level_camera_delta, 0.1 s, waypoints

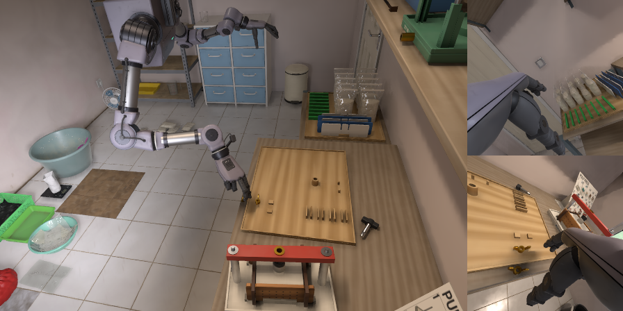R -52 787 830, 0 100 0, 60 0 -80, 95, tips 15 -7 124, 26 103 125, 5 104 125, -11 40 66, -27 37 59. L 132 525 1671, 43 90 -2, -90 43 4, 96, tips 15 12 123, 26 -105 124, 5 -106 125, -16 -106 122, -40 -102 103. Base. Camera 872, -5 61 79, 100 8 0

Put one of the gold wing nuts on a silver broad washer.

R501505500500500500481t500513500i499490500m500490500r500500500l500500500 L500500500500500502500t500500500 B500499500
